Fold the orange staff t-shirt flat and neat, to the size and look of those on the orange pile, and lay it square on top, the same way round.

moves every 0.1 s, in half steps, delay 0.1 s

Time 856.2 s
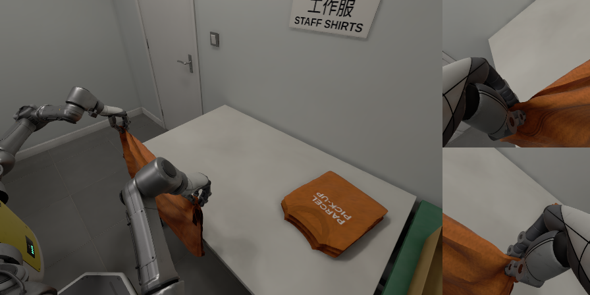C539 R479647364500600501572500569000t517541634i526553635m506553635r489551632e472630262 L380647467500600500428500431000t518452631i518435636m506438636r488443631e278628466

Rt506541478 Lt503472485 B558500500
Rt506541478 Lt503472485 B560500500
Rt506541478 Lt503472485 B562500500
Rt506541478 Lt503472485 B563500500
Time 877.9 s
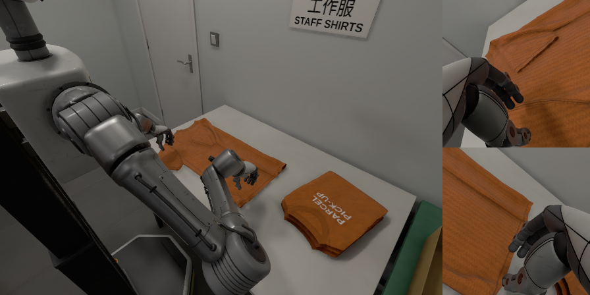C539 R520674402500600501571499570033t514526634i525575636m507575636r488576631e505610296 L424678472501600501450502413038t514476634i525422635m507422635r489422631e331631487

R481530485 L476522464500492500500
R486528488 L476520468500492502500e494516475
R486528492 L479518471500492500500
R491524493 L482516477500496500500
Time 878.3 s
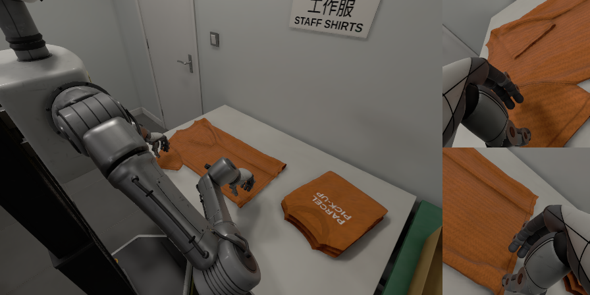C539 R517680399501600501571499570033t514526634i525575636m507575636r488576631e501613294 L419682464501600501456502410038t514476634i525422635m507422635r489422631e328635480

R491522493 L484514478
R493518495 L485512482
R493516497 L487508486
L492506491
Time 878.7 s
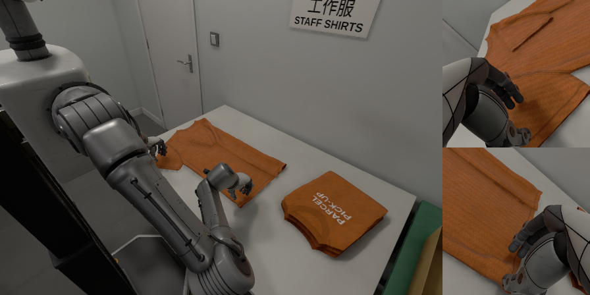C539 R515685398501600501571499570033t514526634i525575636m507575636r488576631e498616293 L416685460501600501457502410038t514476634i525422635m507422635r489422631e326637476

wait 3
R498498500
hold
R498500502
L498500502
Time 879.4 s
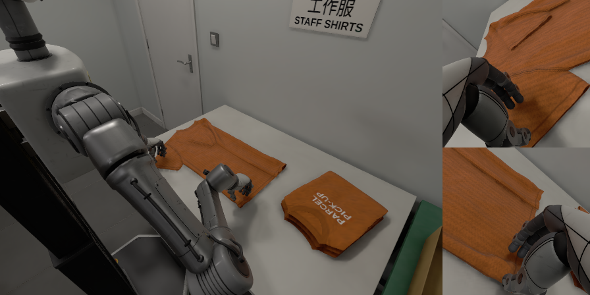C539 R515686398501600501571499570033t514526634i525575636m507575636r488576631e497616293 L416686460501600501456501410038t514476634i525422635m507422635r489422631e326637475

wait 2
L498498498
hold
R500502500 L498504498
R502510500 L498510500
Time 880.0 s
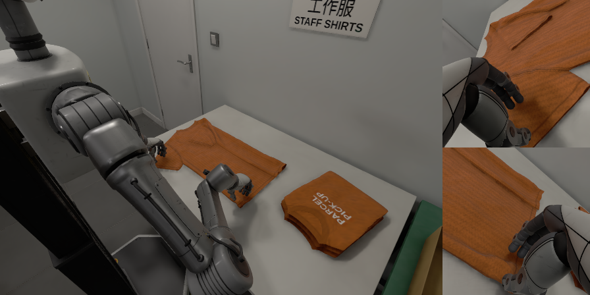C539 R515686398501600501571499570033t514526634i525575636m507575636r488576631e497617294 L416686460501600501456501410038t514476634i525422635m507422635r489422631e326637476

R502516502 L498516502
R503518504502502500500 L498518502e503498504
R503518504 L498520502
R502518502 L498520502
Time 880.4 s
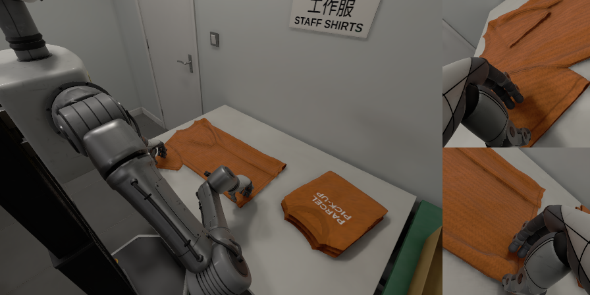C539 R516689399501600501571498570033t514526634i525575636m507575636r488576631e496618294 L416689460501600501457501410038t514476634i525422635m507422635r489422631e325637475

R502516502 L498518500
R502514502 L498514500
Re505500505
hold
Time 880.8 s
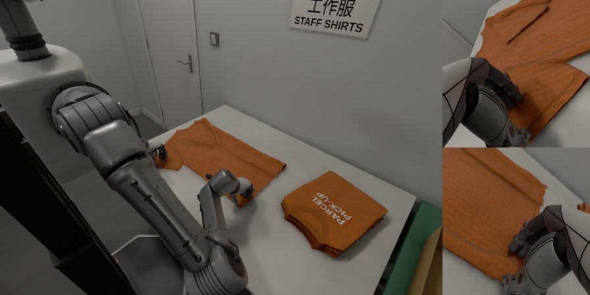C539 R517693399501600501572498570033t514526634i525575636m507575636r488576631e495620295 L416693461501600501456501410038t514476634i525422635m507422635r489422631e325637475

hold
hold
R498500498 L498500500
R498502498 L498504500
R498504500 L498506500
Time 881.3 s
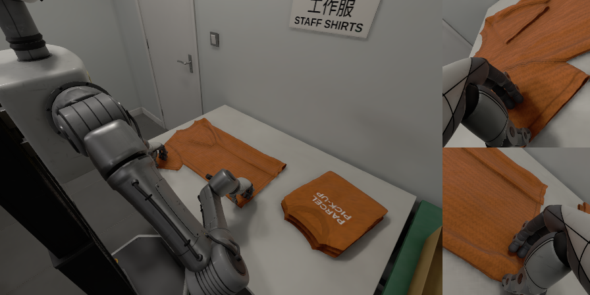C539 R517693399501600501572498570033t514526634i525575636m507575636r488576631e496620296 L416693461501600501456501410038t514476634i525422635m507422635r489422631e325637475

R498504500 L498504498
R498504500 L498504498
R498504500 L498506498
R498504500 L498506500
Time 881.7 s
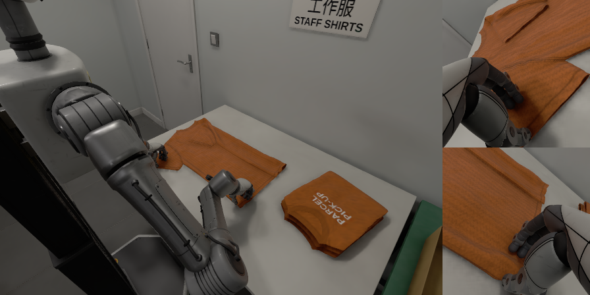C539 R517694399501600501572498570033t514526634i525575636m507575636r488576631e495620296 L416694461501600501456501410038t514476634i525422635m507422635r489422631e325638475

R498504498 L498506500
R498506498
R498506500
R498506500 L498504500
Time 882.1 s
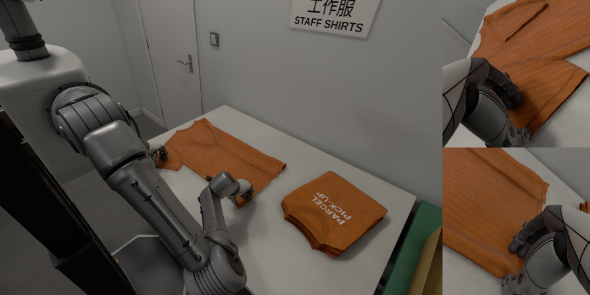C539 R517695400501600502572498570033t514526634i525575636m507575635r488576631e495621296 L416695461501600501457501410037t514476634i525422635m507422635r489422631e325638475

R498506498 Li499501500
hold
Rt500501500i501501500
hold
R498504498m500501500
Ri500501500
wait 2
R500504500t501504500i500497500m500497500r500497500 L498504500t500497500i500502500m500503500r500504500
Rt501505500i500496500m500496500r500496500 L500504502t501496500i500504500m500505500r500505500
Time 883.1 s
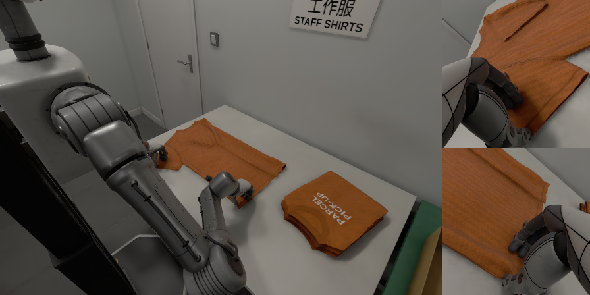C539 R517695400501600502572498570033t514526634i525575635m506575635r488576631e495621296 L416695461501600501457501410037t514476634i524423635m507422635r489422631e325638475

R502504502m500496500r500496500 L501504506r500505500
R503504504t501505500i500496500m500496500r500496500 L501504506t501495500i500504500m500505500r500505500
R503504504t501505500i500496500m500496500r500496500 L501504506i500504500m500505500r500505500
R503504504i500496500m500496500r500496500 L501504506t501496500i500504500m500505500r500505500
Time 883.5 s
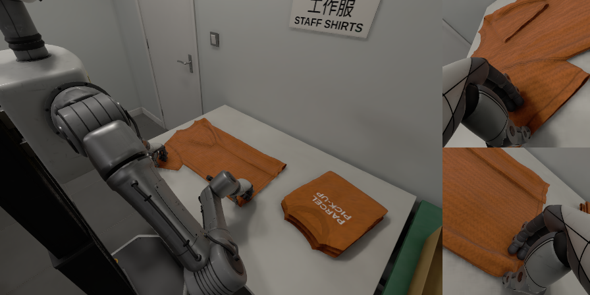C539 R518695400501600502572498570026t515529634i525571635m506571635r488572631e495621297 L417695461501600501456501410030t515474634i524427635m507428635r489427631e325638475

R505504503t501505500i500496501m500496501r500496500 L501504508t501495500i500504500m500505500r500505500
Rt501505500i500496501m500496501r500496500 L501504506i500504500m500505500r500505500
R502504502t501505500i500496500m500496500r500496500 L501504506t501495500i500504500m500505500r500505500
R502506502t501505500i500494500m500495500r500496500 L501504506t501495500i500504500m500505500r500505500
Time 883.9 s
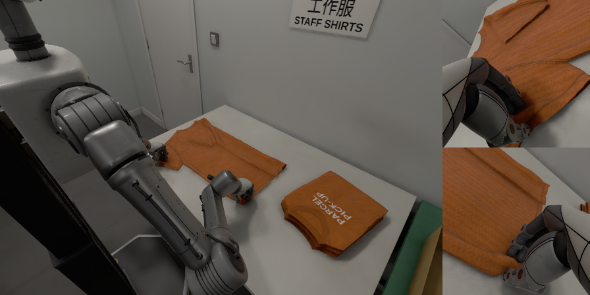C539 R518695401501600502572498570015t516534634i525565636m506565635r489567631e496621298 L417695463501600501456501410021t515470634i524432635m507434635r489434631e326637476

R502506502t501505500i500494500m500495500r500496500 L501504506t501495500i500504500m500505500r500505500
R502504502t501506500m500496500r500496500 L501504506t501495500i500504500m500505500r500505500
R502506502t501506500i500494500m500495500r500496500 L501504506t501495500i500504500m500505500r500505500
R502506502t501506500i500494500m500495500r500496500 L501504508t501495500i500504500m500505500r500505500
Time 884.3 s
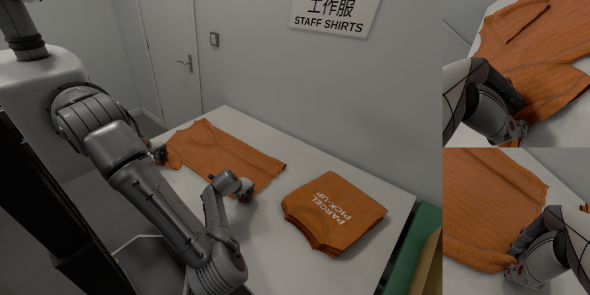C539 R519695402502600502572498570005t516538635i525559636m506560635r489562631e496621298 L418695464501600501456501410011t516465634i524437635m507439636r489440632e326637476

Rt501508499i500494499m500495500r500496500 Lt501495500i500504500m500506500r500506500
R500506500t501504499m500494500r500496500 L501506504t501495500i500504500m500506500r500506500
Ri500497499m500494499r500495500 Lt501494500i500504500m500506500
R498504498t502516496i498493498m500497498r500494500 Lt500498499i500505500
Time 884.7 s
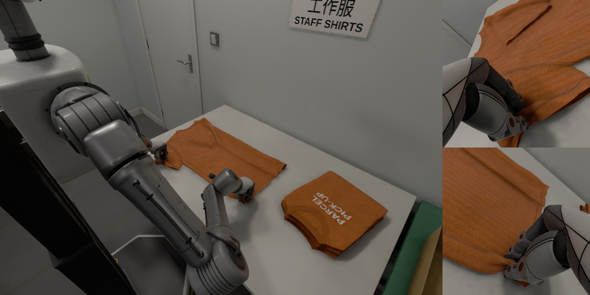C539 R520695402501600502572498570002t516538636i526555636m507557636r489557631e496621299 L418695465501600501457501410002t517461635i524441635m507445636r489447632e326637477

Rt504532488i496486494m499494496 L498506498i500505500m500502499
Rt506545478i494478489m499490493 L498504498i500506499
R500506498t507546476i493475488m499487493r500499500 Lt502481495i498508497m499506497
R500504498t506546476i493475487 L498504498t504467487i496514493m499511495
